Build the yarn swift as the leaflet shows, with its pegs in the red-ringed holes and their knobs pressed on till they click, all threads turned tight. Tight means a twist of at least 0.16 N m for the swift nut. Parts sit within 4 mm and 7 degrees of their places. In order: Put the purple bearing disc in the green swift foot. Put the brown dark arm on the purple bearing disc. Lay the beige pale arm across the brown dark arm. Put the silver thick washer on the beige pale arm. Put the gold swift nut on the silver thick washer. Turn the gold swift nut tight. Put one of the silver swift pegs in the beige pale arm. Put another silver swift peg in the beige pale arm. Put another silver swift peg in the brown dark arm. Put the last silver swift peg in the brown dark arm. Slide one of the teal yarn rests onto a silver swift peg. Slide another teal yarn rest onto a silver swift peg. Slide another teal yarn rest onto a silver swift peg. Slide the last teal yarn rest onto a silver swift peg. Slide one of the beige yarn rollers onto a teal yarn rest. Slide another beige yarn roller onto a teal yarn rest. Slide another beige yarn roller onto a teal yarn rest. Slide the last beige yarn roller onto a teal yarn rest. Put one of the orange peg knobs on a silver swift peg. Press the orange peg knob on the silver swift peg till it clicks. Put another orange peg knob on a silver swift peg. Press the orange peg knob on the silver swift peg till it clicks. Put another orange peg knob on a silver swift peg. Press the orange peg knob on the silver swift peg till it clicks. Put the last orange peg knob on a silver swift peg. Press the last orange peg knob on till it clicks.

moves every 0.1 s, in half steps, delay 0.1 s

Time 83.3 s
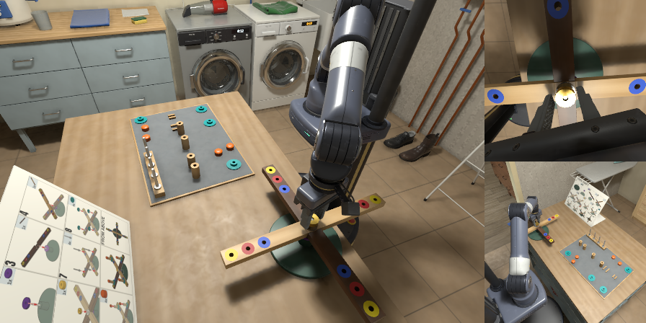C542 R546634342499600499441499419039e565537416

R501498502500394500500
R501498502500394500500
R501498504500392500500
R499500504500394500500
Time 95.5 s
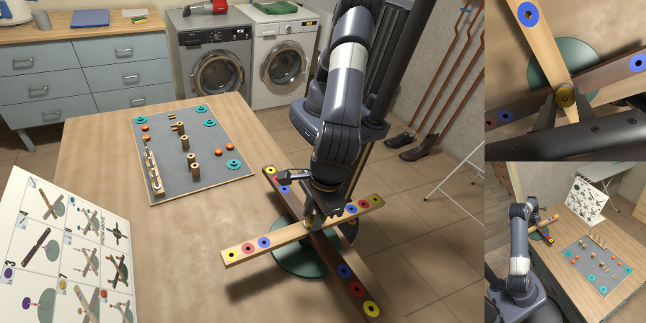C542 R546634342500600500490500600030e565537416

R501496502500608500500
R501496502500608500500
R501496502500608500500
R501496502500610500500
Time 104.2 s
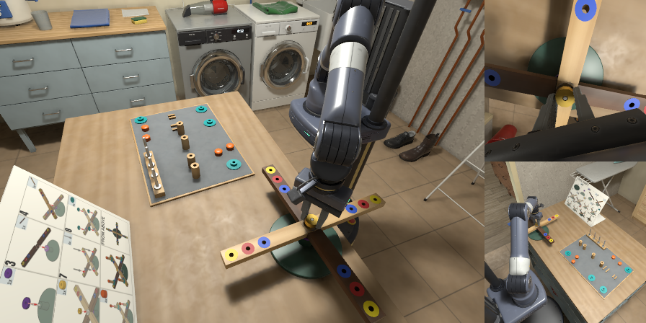C542 R546634342499600499434500575029e565537416

R501502504500612500500
R501502504500612500500
R501502504500608500500
R501502504500608500500
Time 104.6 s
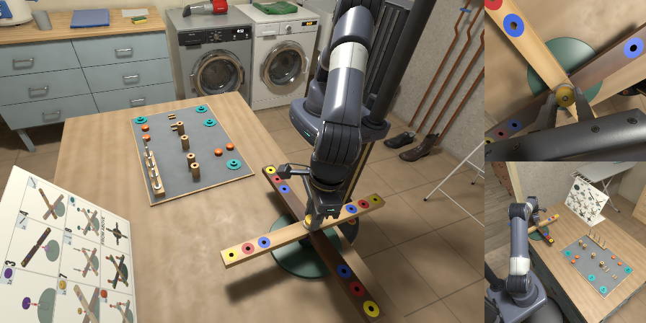C542 R546634342499600499511501599029e565537416

R501502504500610500500
R501502504499610498500
R501502502499608498500
R501502502500610500500
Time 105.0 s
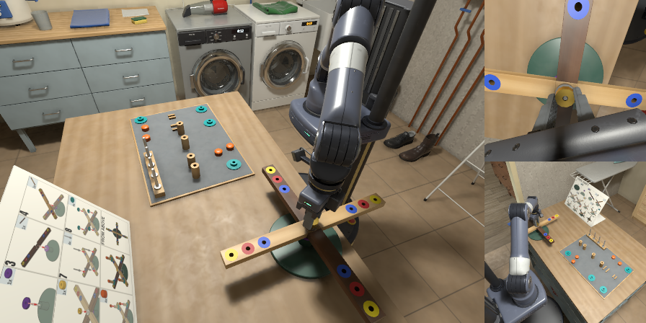C542 R546634342500600499580500560029e565537416

R501502502500610500500
R501502502500602500500
R501502502500564500500
hold
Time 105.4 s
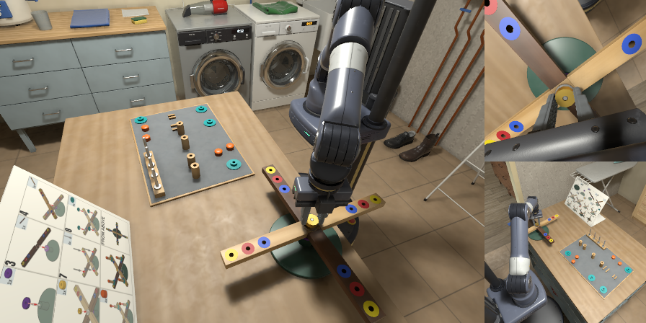C542 R546634342500600500600500496029e565537416

hold
hold
R501500502500500500510
hold
hold
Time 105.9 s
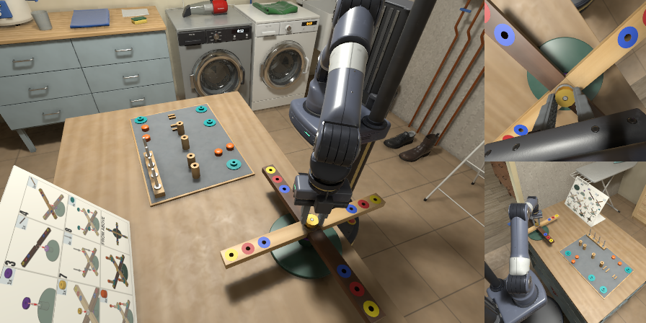C542 R546634342500600500600500495034e565537416

hold
R501500504500476500500
R501500504500434500500
R501498502500406500500
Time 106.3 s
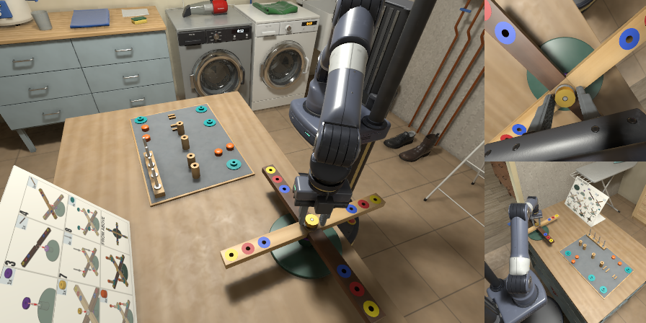C542 R546635342500600500600500510039e565537416

R501498502500398500500
R501498502500394500500
R501498502499392498500
R501498502499394498500
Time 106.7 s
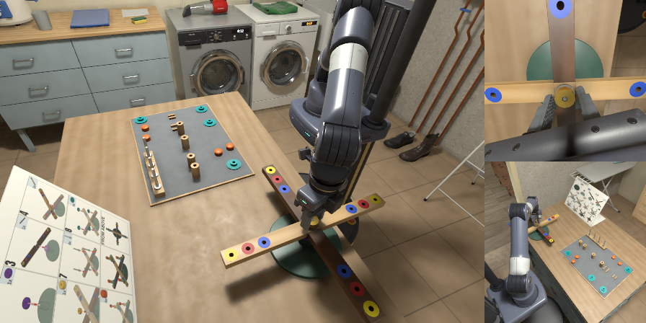C542 R546635342500600500564500577039e565537416

R499498502500394500500
R499498502498394501500
R501498502498394501500
R501498502500394500500
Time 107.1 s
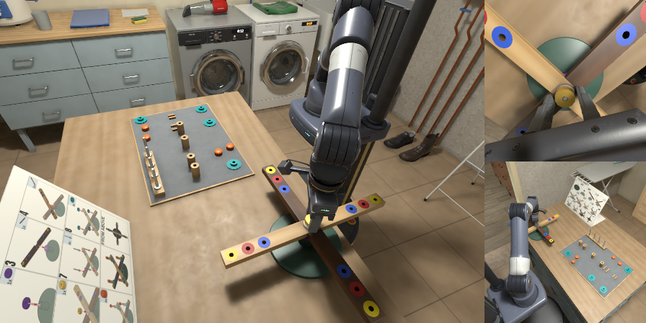C542 R546635342500600499489501599039e565537416

R501498502500394500500
R501500502500394500500
R501498504500394500500
R501498504500396500500
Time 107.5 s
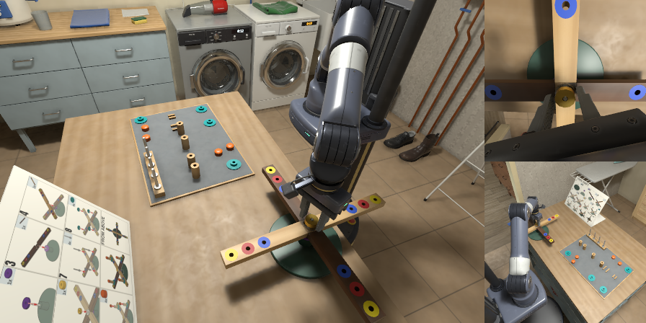C542 R546635342500600499415500553039e565537416

R501498502500396500500
R501500502500394500500
R501500502500394500500
R501498502500394500500
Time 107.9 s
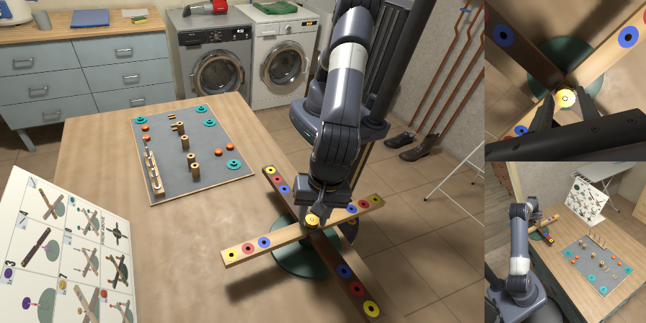C542 R546635342500600499401500486039e565537416

R501498502500394500500
R501498502498394501500
R501498502498394501500
R501498502500394500500
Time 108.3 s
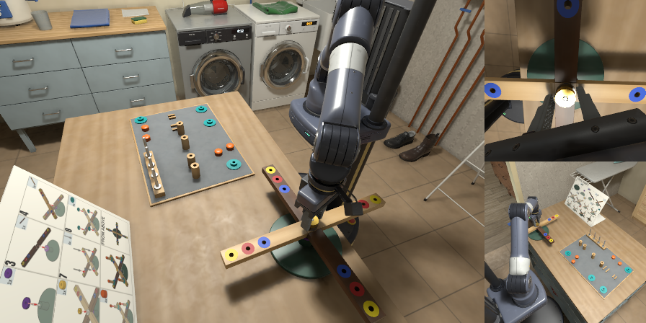C542 R546635342500600499450499414039e565537416

R501498502500394500500
R501498502500394500500
R501498502498392501500
R501498502498394501500
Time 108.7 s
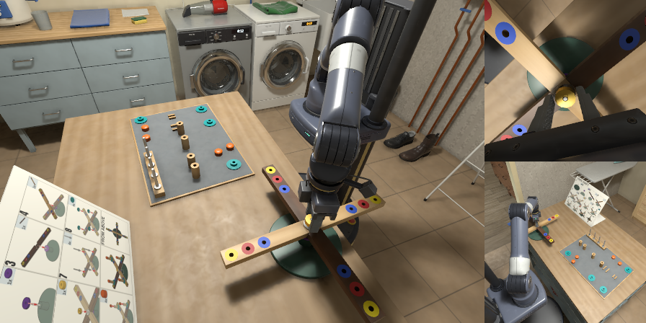C542 R546635342500600499518499402039e565537416

R499498504500394500500
R499500504500410500500
R501500502500438500500
R501500502500466500500
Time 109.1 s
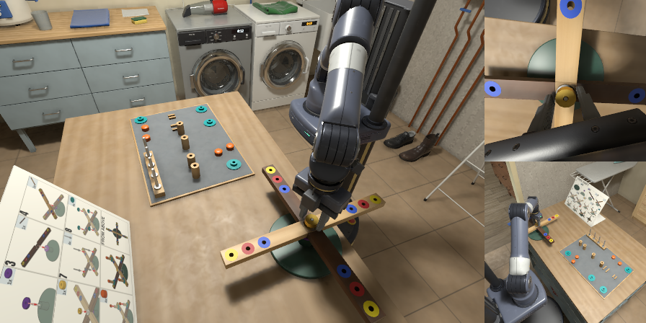C542 R546635342500600499580500440039e565537416

hold
hold
R501498502
R501498502500500500461
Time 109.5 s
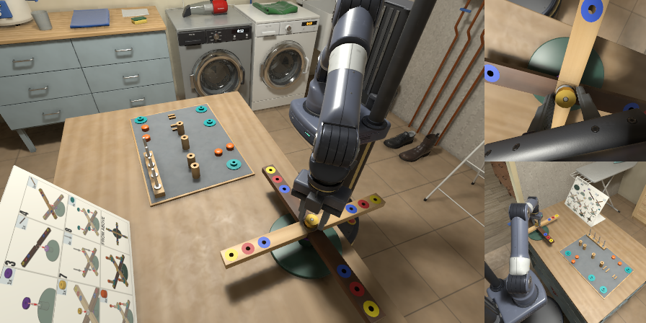C542 R546635342500600500584500445039e565537416

hold
hold
hold
hold
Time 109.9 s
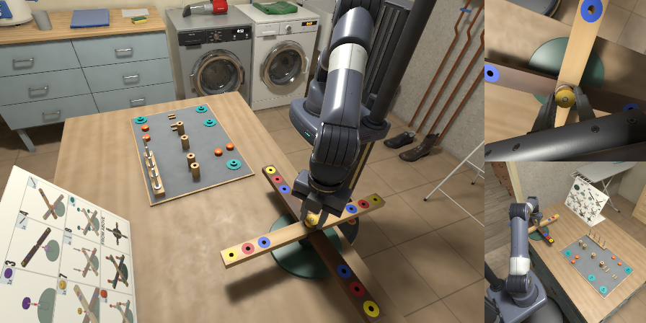C542 R546635342500600500584500445031e565537415

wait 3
R501498502498540501500
R501498502500582500500
R501498502500596500500
R501498502500596500500
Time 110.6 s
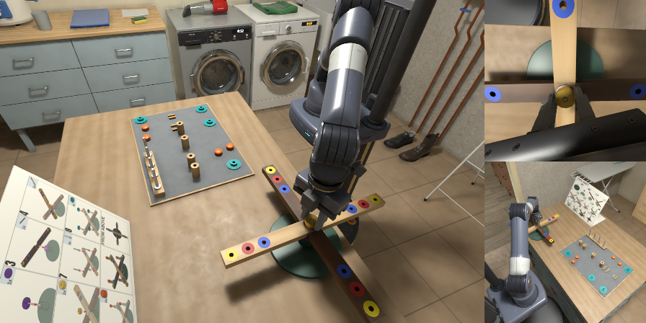C542 R546635342500600499549499413031e565537416

R501498502500594500500
R499498502500596500500
R499498502500598500500
R499498502500594500500
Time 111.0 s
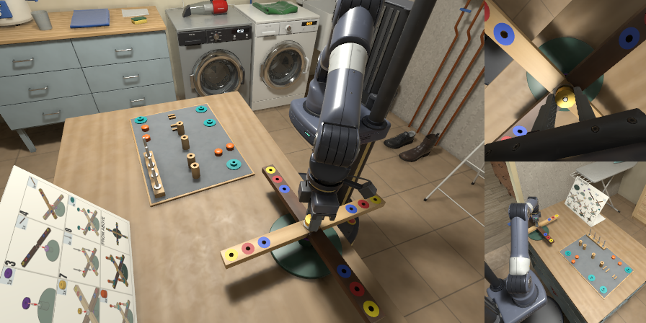C542 R546635342500600499478499402031e565537416

R499498502500596500500
R499498504500598500500
R501498504500596500500
R501498504500592500500
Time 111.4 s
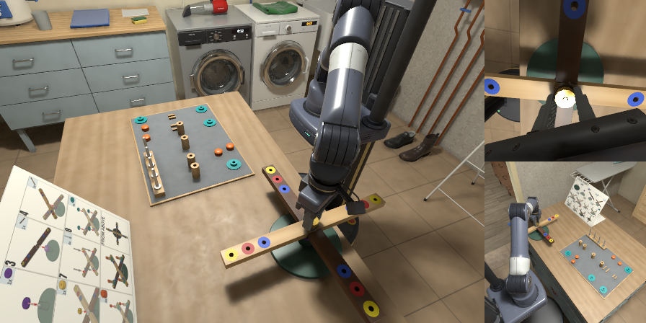C542 R546635342500600499414499449031e565537416

R501498504500572500500
R501498504500550500500
R501498504500538500500
R501498504500536500500
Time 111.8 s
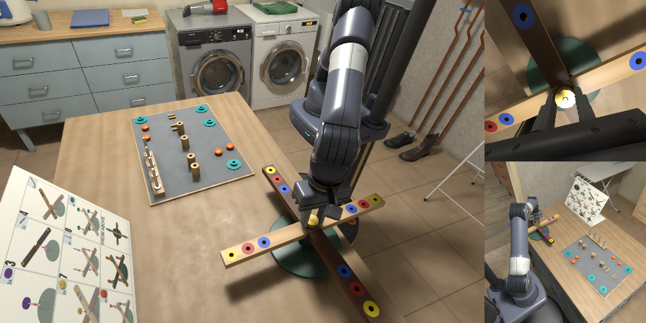C542 R546635342500600499402499481031e565537416

R501498504500536500500
R501498504500536500500
R501498504500536500500
R501498504500538500500
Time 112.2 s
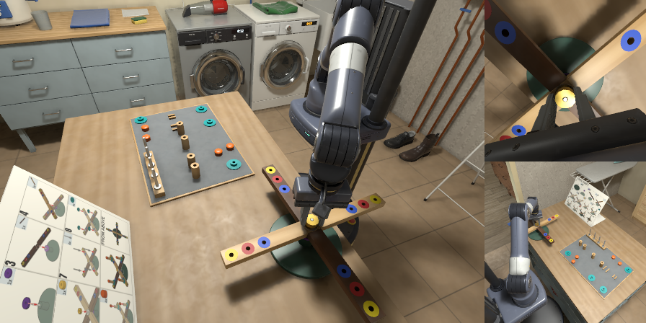C542 R546635342499600499401500512031e565537416

R501498504500538500500
R501498504500536500500
R501498504500536500500
R501498504500536500500
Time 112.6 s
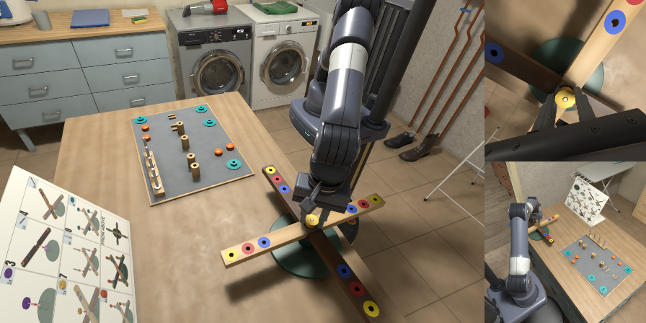C542 R546635342499600499408500539031e565537416

R501498504500536500500
R501498504500536500500
R501498502500526500500
R501498502500518500500
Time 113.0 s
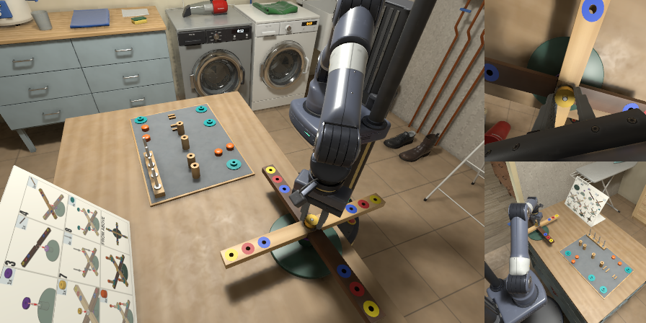C542 R546635342499600499418500558030e565537416

R501498502500514500500
R501498502500512500500
R501498502500510500500
R501498502500514500500
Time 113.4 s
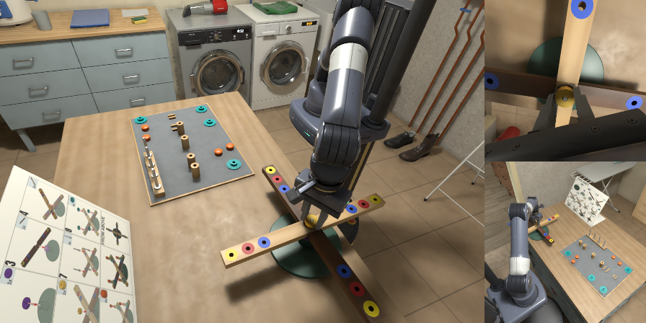C542 R546635342499600499424500565029e565537416

R501498502500498500500
hold
hold
hold
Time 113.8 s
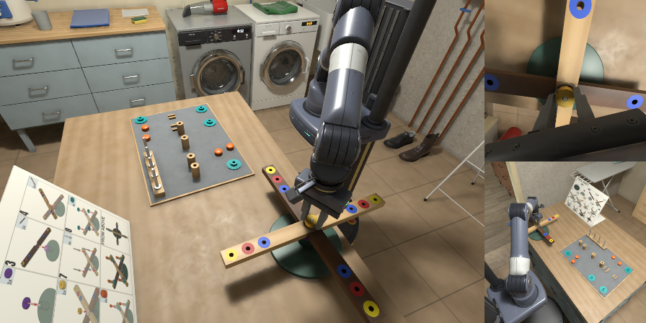C542 R546635342500600499424500565029e565537416

hold
R501498502500510500500
R501498502500522500500
R501498502500518500500
hold
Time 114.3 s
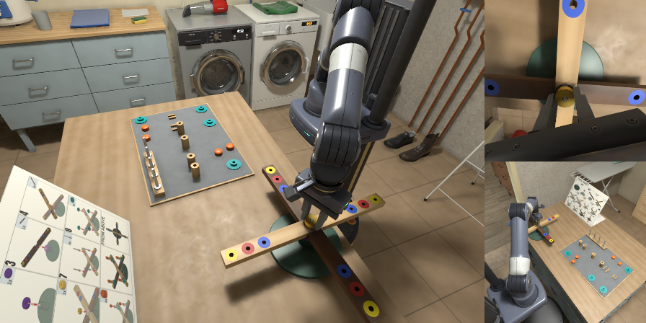C542 R546635342500600499430500572029e565537416

hold
R501498502500502500515
hold
hold
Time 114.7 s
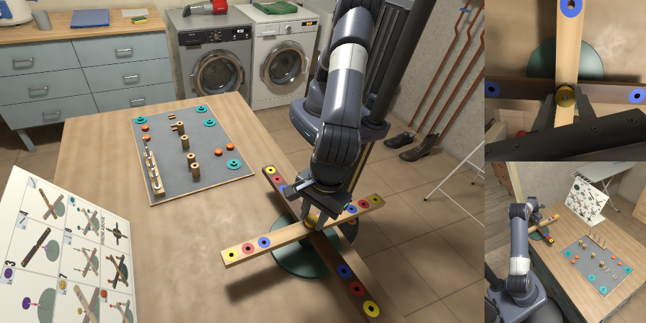C542 R546635342500600499431500572041e565537415

hold
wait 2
R501482502
R495462505498500501483
R472450518
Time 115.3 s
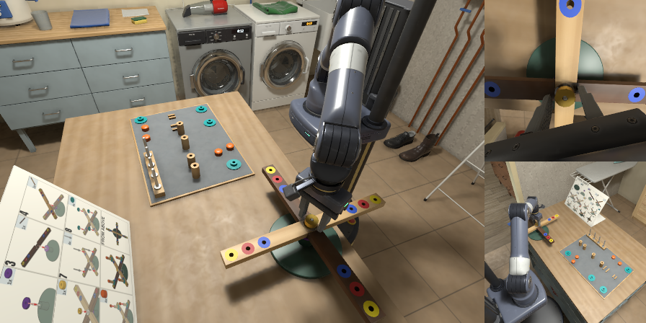C542 R545631342499600499431500572040e565536417

R445450535
R424458547499500502500
R411472553
R403480557497500503500
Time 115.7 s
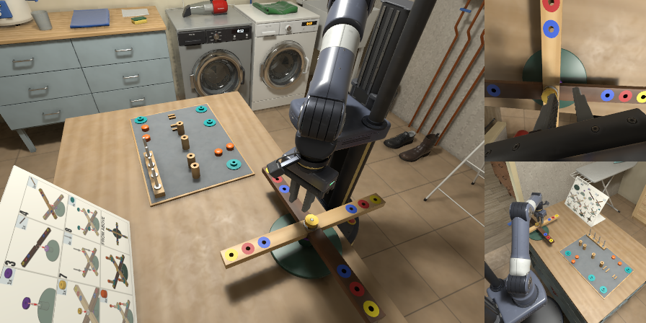C542 R530622351498600498431500572027e560530425

R401486557497500503500
R403490557
R407494556499500504500
R404494559497500505500
